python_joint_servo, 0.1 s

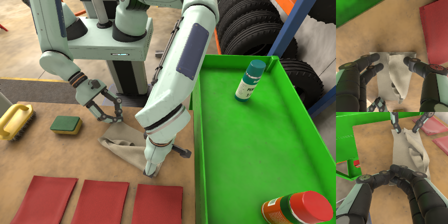R joints -61 67 -40 118 115 54 -69, 524 199 829, 31 64 -70, 91 -42 1, 0, tips 0 -3 173, 15 4 177, -15 3 175. L joints 37 60 45 70 152 -90 23, 666 376 825, -11 -11 -99, 94 -32 -8, 56, tips 0 41 175, 15 -41 178, -15 -34 178. Torso joints 492. Camera 872 433 1345, -60 -6 -80, -8 100 -2
right.servo_j([-1.071, 1.166, -0.690, 2.055, 2.007, 0.940, -1.203])
right.gripper.move(0.000)
right.move_thumb(0.000, -0.003, 0.173)
right.move_index(0.015, 0.004, 0.177)
right.move_middle(-0.015, 0.003, 0.175)
left.servo_j([0.653, 1.045, 0.786, 1.222, 2.646, -1.571, 0.399])
left.gripper.move(0.056)
left.move_thumb(0.000, 0.041, 0.175)
left.move_index(0.015, -0.041, 0.178)
left.move_middle(-0.015, -0.034, 0.178)
torso.move(0.492)

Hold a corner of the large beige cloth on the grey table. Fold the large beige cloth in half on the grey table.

right.servo_j([-1.066, 1.178, -0.684, 2.051, 2.005, 0.938, -1.201])
right.move_thumb(0.000, 0.017, 0.161)
right.move_index(0.015, -0.015, 0.167)
right.move_middle(-0.015, -0.015, 0.167)
left.servo_j([0.663, 1.043, 0.785, 1.241, 2.637, -1.556, 0.398])
left.gripper.move(0.064)
left.move_thumb(0.000, 0.050, 0.176)
left.move_index(0.015, -0.036, 0.178)
left.move_middle(-0.015, -0.035, 0.178)
torso.move(0.491)
